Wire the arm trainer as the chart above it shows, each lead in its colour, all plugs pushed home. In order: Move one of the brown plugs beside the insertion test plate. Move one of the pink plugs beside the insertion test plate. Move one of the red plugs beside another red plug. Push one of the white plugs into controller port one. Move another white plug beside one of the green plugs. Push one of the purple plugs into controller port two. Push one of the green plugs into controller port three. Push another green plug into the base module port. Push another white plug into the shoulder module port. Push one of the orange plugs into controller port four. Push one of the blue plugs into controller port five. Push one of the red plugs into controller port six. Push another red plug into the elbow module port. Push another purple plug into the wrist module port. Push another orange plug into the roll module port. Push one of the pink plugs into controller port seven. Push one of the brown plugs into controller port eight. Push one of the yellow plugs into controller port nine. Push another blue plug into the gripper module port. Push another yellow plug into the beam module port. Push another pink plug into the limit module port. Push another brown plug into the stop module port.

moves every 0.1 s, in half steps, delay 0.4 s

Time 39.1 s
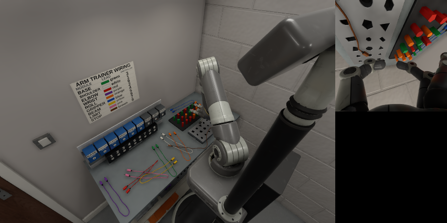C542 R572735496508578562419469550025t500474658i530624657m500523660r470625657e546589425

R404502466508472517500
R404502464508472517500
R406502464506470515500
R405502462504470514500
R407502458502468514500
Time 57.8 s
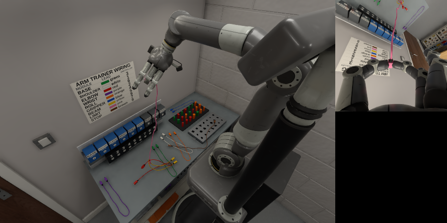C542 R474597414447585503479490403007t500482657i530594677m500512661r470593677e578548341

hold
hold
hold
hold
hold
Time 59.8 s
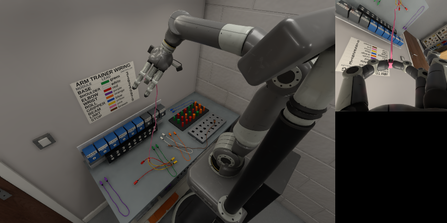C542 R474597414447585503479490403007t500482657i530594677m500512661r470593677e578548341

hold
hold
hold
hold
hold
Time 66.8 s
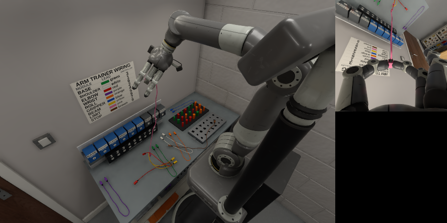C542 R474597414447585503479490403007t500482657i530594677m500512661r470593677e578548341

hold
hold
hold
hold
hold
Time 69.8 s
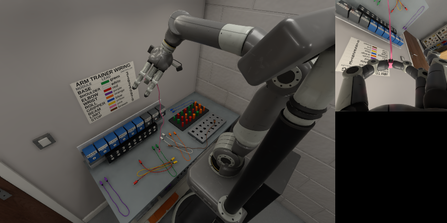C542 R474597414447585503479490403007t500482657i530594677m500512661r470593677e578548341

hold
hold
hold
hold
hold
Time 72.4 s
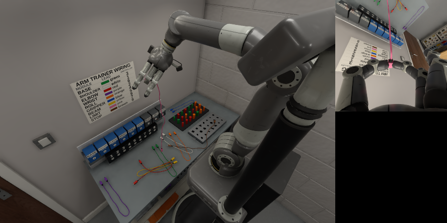C542 R474597414447585503479490403007t500482657i530594677m500512661r470593677e578548341

R556542574497512492500t500509495i500501500m500485491r500501500
R560542572497512492500
R564542571497514492500m500485492
R568542569497516492500t500508495i500499500m500486492
R570542565497516492500t500510494m500483490
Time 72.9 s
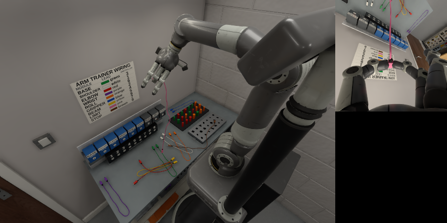C542 R484604428450587504474489404007t500482657i530594677m500512661r470593677e574547344

R573542560497516494500t500512493m500480488
R575540558498518496500t500510494m500483490r500499500
R579540556498520496500t500508495m500486492
R582542551500520496500
R582542549500520498500t500510494m500483490r500501500
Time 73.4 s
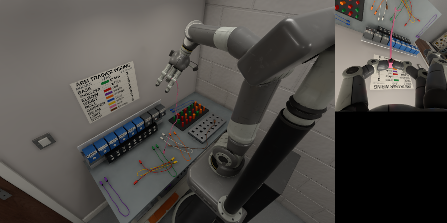C542 R502616447457590506461488409007t500482657i530594677m500512661r470595677e566547351

R582540547500520498500t500512493i500501500m500480488
R582542549502520498500t500511494i500499500m500481489
R582542549502522500500t500509495m500485491r500498501
R582540547502524500500i500499500r500499500
R582540549504524502500t500511494i500501500m500482489e480510538
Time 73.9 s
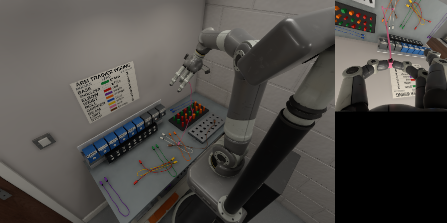C542 R524628463461591512445487417007t500482657i530594676m500512661r470594677e561547358

R582542549504524502500t500513493m500479487r500501499
R580544548506524501500t500514492i500501500m500477485
R582546547506524501500t500516490m500474482
R581544545506526501500t500517489m500472480
R581546545506526501500
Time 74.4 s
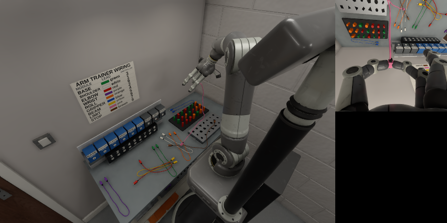C542 R547639476463591520429487431006t500482657i530593676m500512661r470593677e556549368

R579548546508526501500
R579548546508526499500
R579548544508526499500
R577550544508528501500
R575552544508528501500
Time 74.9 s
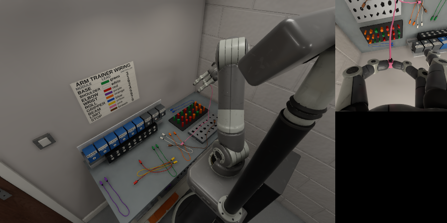C542 R569652489468589532415488448006t500483657i530594676m500512661r470594676e554555383

R575554544508526499500
R575554544508526499500
R573556542506526499500
R569558541506526497500
R563562539506526497500
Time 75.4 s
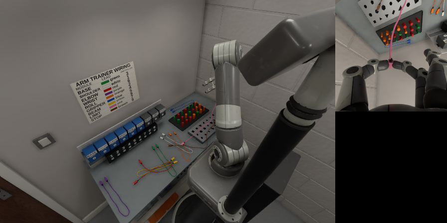C542 R592666502476586545405489470006t500483657i530594676m500512661r470594676e556563399

R557566538506526499500
R550570535504524500500
R546574533504522498500
R538576532504522498500
R532578531502522500500
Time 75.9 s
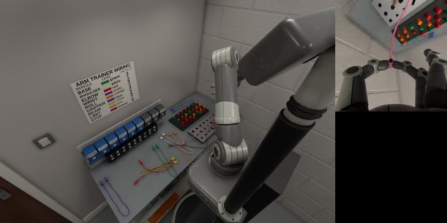C542 R612682513489584553401491494006t500483657i530594676m500512661r470594676e561575415

R527578529502522500500
R525580527500522498500
R519582526500520498500
R515582525500520500500
R515582523500520500500
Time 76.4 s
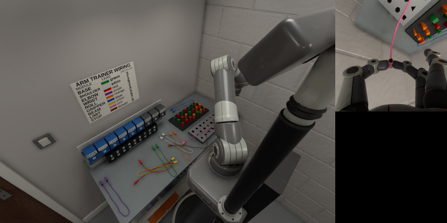C542 R625703522501583555401491515006t500483657i530594676m500512661r470594676e565590427

R517580522500518500500
R515582525498516502500
R515582525498516502500
R515582525498516502500
R515580525498516502500
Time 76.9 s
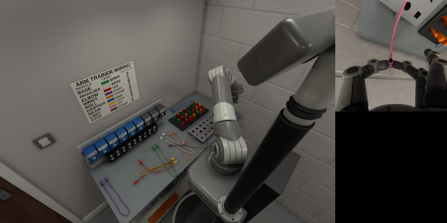C542 R632725529512584553406492534006t500483657i530594676m500512661r470594676e567609437

R515578523498514502500
R512574521500512502500
R507566513500508500500
R501554508
R496542504
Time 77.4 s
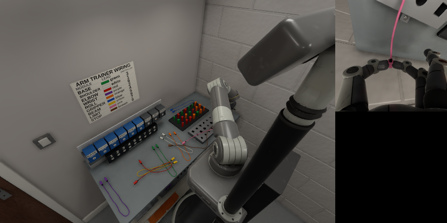C542 R638748535518586548413491548006t500483657i530594676m500512661r470594676e570632443

R498532502t500516490m500474482
R496528500m500473481
Rm500471479
R492520501
hold
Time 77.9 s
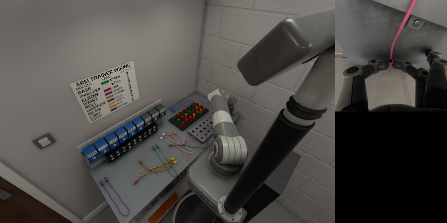C542 R640764538520586546416490554006t500483657i530597675m500512661r470594676e574649443

hold
hold
Rt500512493i500497502m500479486
Rt500504498i500499500m500493497
Rt500499500i500501500m500501500
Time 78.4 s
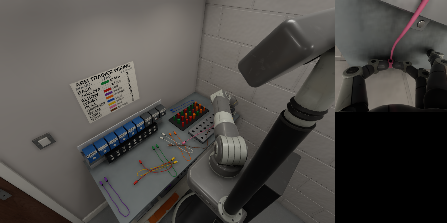C542 R641765538517586548416487553006t500483657i530599674m500512661r470594676e578650442

Rt500498500i500499500m500502500
Rt500497500i500499501m500502500
Rt500495500i500500501m500504499r500502499
Rt500490502i500507496m500511499r500514493
Rt500493500i500514491m500508499r500520489
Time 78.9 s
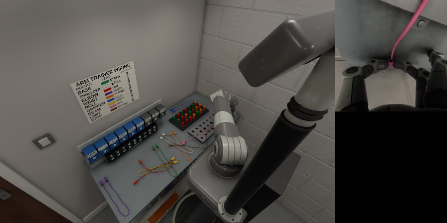C542 R641765538517586548416487553009t500481657i530601673m500514661r470594676e578650442

Rt500498500i500517488r500517490
Rt500501500i500516488r500515490
Ri500513489r500511491
Ri500509493r500508494
R496500500i500503498r500504496
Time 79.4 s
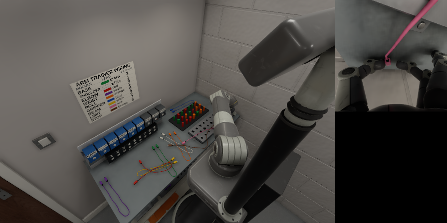C542 R641767538518586547416488553027t500473658i530612666m500523660r470610668e577650442

R496484500i500498502
R502466498t500500501r500502498
R521452488
R537446474
R539432474
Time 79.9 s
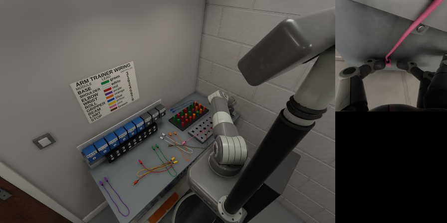C542 R640767538520586546416491554026t500474658i530627654m500524660r470623658e575652443

R523424475
R479434472
R436450469500498500500
R410468466500494500500
R403482460498492502500
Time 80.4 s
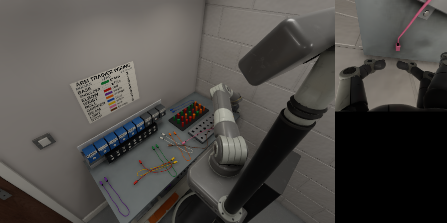C542 R648751533520586547416491553026t500474658i530624657m500524660r470625657e576639443

R401488459498486502500
R401488461498482502500
R401488461498478502500
R401488459498476504500
R403490458501474506500
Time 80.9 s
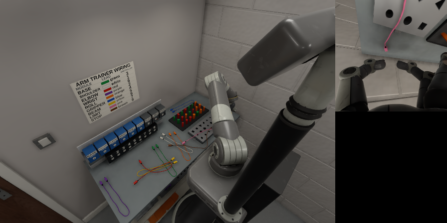C542 R628741524517586548413490549026t500474658i530624657m500524660r470625657e564618440

R403492458501474506500e462466480
R403492456499474506500e462470480
R403494456499472506500e470470479
R404494454499470508500e478474480
R406496454497470508500
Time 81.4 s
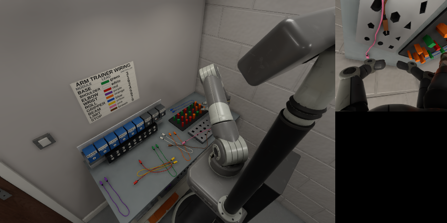C542 R601737512504586551405487529026t500474658i530624657m500524660r470625657e553603434

R406498454497470508500
R406498454497470510500
R408500452497470510500
R410500450497470510500
R410500448495468511500e483490488
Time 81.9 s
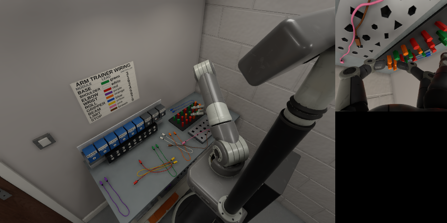C542 R575736500485586548402482503026t500474658i530624657m500524660r470625657e544596428

R410500448495468509500
R412500447495470509500
R411500445495472509500
R413502443495472509500
R413500443495472507500
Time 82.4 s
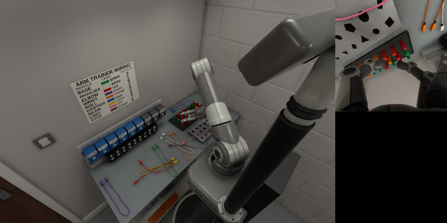C542 R549735486465585539407473475026t500474658i530624657m500524660r470625657e540591424

R413500441494474505500
R415500439496476504500e466494480
R417500437496478504500e463494478
R417500437496480502500
R417500437498486502500
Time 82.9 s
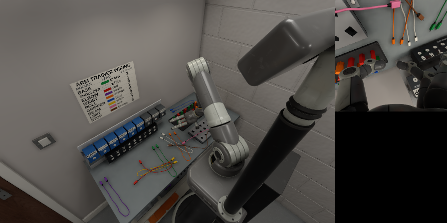C542 R524735470451584524418466453026t500474658i530624657m500524660r470625657e534588420

R418500435500492500500
R418500433502496498500
R418500431504500498500e448486449
R418502429504500498500e444490444
R420504428506502495500
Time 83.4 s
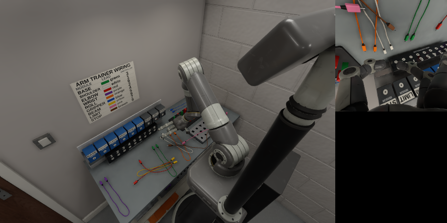C542 R501735453446583514428463441026t500474658i530624657m500524660r470625657e524586413

R422508428508502495500
R421514426509502493500
R424520428511502493500
R424526428511502491500
R426532428511502491500e421532386
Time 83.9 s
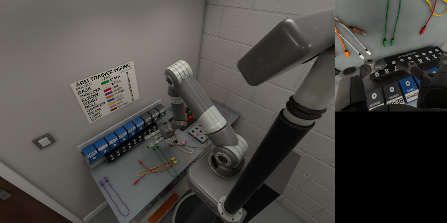C542 R478736433449584517427468439026t500474658i530624657m500524660r470625657e510582399

R428536429513502491500e424540374
R434540433515504490500e434548374
R441540440513504491500e449550381
R457532456509502493500
R471520471508500495500
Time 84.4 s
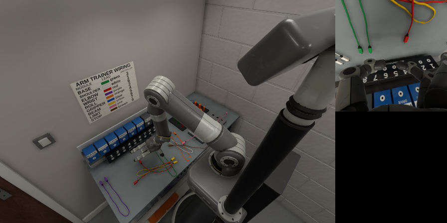C542 R457743414456586526424480438026t500474658i530624657m500524660r470625657e490587374

R487510487
hold
hold
hold
hold
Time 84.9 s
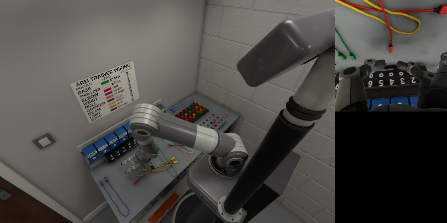C542 R445752401463586534422491438026t500474658i530624657m500524660r470625657e478598348

R500502500
R496512504
R493524507500502500500
R489540509
R489550509500502500500
R493548507
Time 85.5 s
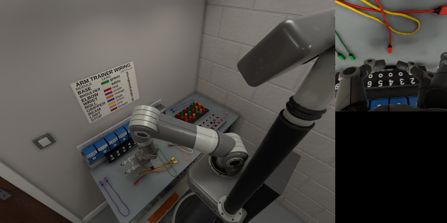C542 R445752401463586534422491438026t500474658i530624657m500524660r470625657e478599346

R496542502
R498534502500500502500
R500526502
R500514500
hold
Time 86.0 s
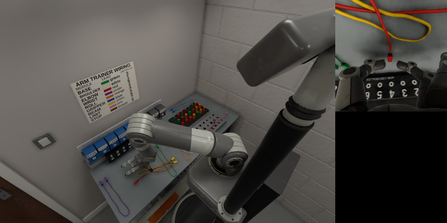C542 R443764404464586535421491440026t500474658i530624657m500524660r470625657e473609348

Rt500498502
hold
Rt500501502m500496500
R498512498t500503502m500495500
Rm500495500
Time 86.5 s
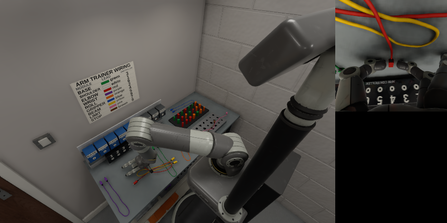C542 R443767404464586536421492440024t500476656i530624657m500524660r470625657e471614348

Rm500495500
R496512496t500501502m500495500
Rt500501502m500495500
Rt500497503m500495500
Rm500495500
Rt500500502i500499501m500496498r500499501
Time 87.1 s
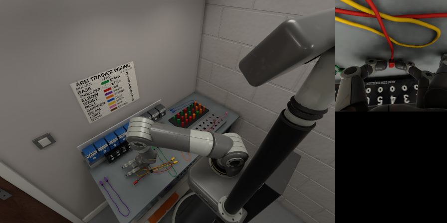C542 R443768404464586536421492440016t500479656i530625657m500518660r470625657e471615348

Rt500508498i500495505m500486491r500494505
Rt500514494i500493506m500477483r500493506
Rt500516493m500476482r500492506
Rt500516494i500493506m500475483r500492506
Ri500492506m500474483r500492506
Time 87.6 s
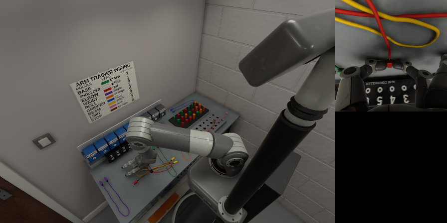C542 R443768404464586535421492440010t500478655i530625657m500512660r470625657e471615348

Rr500492505
Ri500492506r500492505
Rt500516493m500474482r500492505
R500500498i500492506r500492505
R500488498r500492504
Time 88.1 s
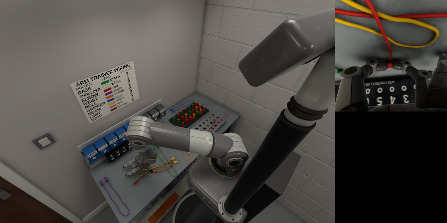C542 R443768404463586535421490440007t500481655i530623659m500511659r470613666e471614349

R500472502
R500458502i500492506m500473481r500495502
R500454500t500512494i500492505m500477485r500495502
R500460500t500509496i500492505m500482489r500492503
R500476500t500506498i500492505m500487493
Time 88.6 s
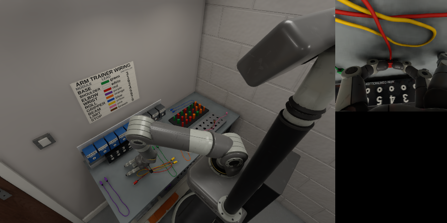C542 R442767404463586534421490440006t500482656i530618662m500511660r470600674e472613349

Ri500492505r500498501
Rt500506497i500492504m500487492r500502500
Ri500491504r500503499
R500498502
R501486508
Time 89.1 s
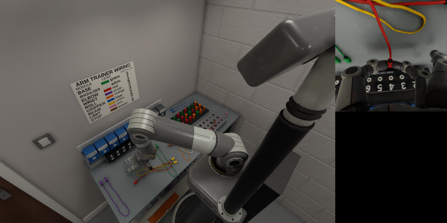C542 R442757404463586535421491439007t500481656i530606670m500511660r470591677e475604348

R502470518
R504446532
R505426544500496502500
R506414552502494502500t500508496m500486491r500501500
R506410554502496502500t500509495m500483489
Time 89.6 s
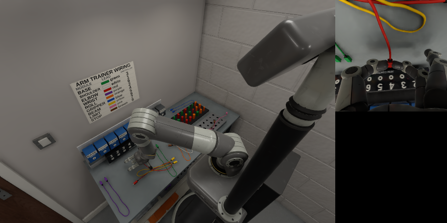C542 R442755405463586535421491440007t500481656i530595676m500511660r470593677e476603348

R503408550502496500500t500511494m500481487
R501406544504496500500t500513493m500478485
R498402534506496499500t500514492m500476483
R492398523506496499500t500516491m500474481
R487396509506496499500
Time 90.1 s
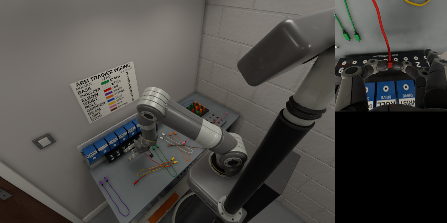C542 R443735416461585535423491437007t500481656i530595676m500511660r470594677e487585358

R484398498506498497500t500517491m500472481
R480400486508498497500
R477402474508498497500
R474404463508498495500
R471408457510498495500
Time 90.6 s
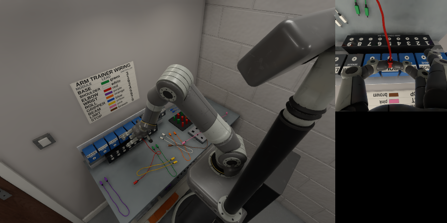C542 R442708424459583537426494433006t500482656i530594676m500511660r470594677e506567359

R471410453510500495500
R468410451510500495500
R469410453508500495500
R469410453508502497500
R471410453506502497500
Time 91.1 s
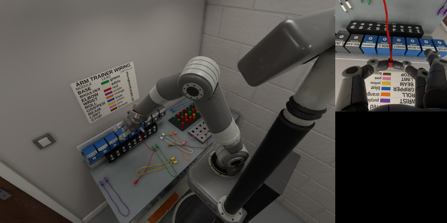C542 R436681417461582542428501431006t500482656i530594676m500511661r470594677e522556345

R470410449506502495500e525492485
R471410453e519494488
R473410455502502498500
R481408460500504498500
R488406461
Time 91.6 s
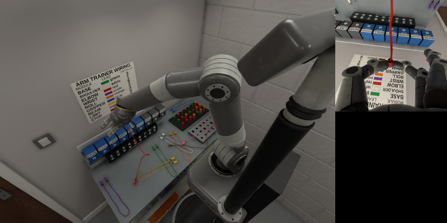C542 R429656404464580548428508431006t500482656i530594676m500511661r470594677e534552338

R492408467498504500500
R497408470
R503410473496504500500
R510410477494506501500
R516414482494506503500
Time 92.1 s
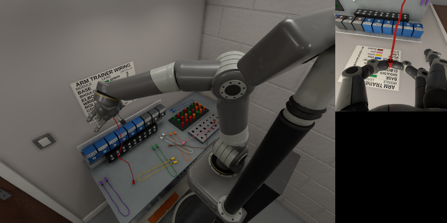C542 R423630393466580549427510433006t500482656i530594676m500511661r470594677e540550338

R517420486494504503500
R515438490
R509458493498502500500
R503480494t500517489
R500494498t500516490m500473482
